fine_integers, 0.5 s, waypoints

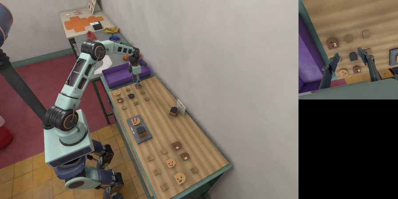R 537 340 127, -1 -1 -100, 0 -100 1, 73. Base. Camera 216 -612 995, 28 62 -73, 90 -44 -3
53695,34002,12696,31283,47,-194,7277,0,0,0

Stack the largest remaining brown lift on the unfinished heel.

57203,40994,6982,31356,55,-65,7278,-1,2,-1
